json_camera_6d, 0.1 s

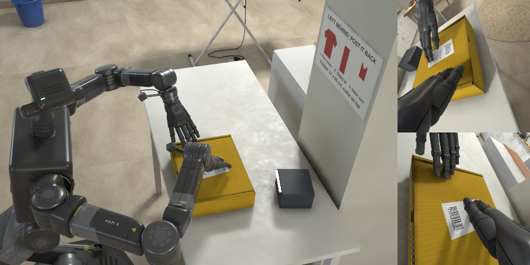R 21 166 1499, -5 81 58, 46 -50 73, 29, tips 56 104 74, 27 143 96, 3 152 102, -17 142 101, -40 122 85. L -92 10 1679, -6 68 73, -55 -63 55, 29, tips 56 -104 75, 27 -144 97, 4 -153 102, -18 -145 98, -40 -123 86. Base. Camera 1187, 0 -75 -66
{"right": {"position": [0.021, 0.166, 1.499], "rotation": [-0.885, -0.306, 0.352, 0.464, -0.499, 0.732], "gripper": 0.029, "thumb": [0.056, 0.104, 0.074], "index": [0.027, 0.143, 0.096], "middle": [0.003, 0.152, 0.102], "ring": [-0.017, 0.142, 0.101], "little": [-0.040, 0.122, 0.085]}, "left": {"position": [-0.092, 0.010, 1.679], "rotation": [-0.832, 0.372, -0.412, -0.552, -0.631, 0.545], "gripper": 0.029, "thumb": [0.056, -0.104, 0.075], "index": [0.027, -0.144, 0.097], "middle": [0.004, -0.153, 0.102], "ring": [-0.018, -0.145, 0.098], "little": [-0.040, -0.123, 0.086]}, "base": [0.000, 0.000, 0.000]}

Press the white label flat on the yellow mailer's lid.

{"right": {"position": [0.021, 0.165, 1.507], "rotation": [-0.881, -0.313, 0.354, 0.468, -0.470, 0.748], "gripper": 0.027, "thumb": [0.056, 0.104, 0.074], "index": [0.027, 0.143, 0.097], "middle": [0.001, 0.149, 0.107], "ring": [-0.018, 0.146, 0.097], "little": [-0.040, 0.122, 0.085]}, "left": {"position": [-0.092, 0.012, 1.682], "rotation": [-0.831, 0.369, -0.417, -0.552, -0.648, 0.525], "gripper": 0.015, "thumb": [0.056, -0.104, 0.075], "index": [0.027, -0.143, 0.097], "middle": [0.003, -0.143, 0.112], "ring": [-0.018, -0.144, 0.098], "little": [-0.040, -0.122, 0.086]}, "base": [0.000, 0.000, 0.000]}
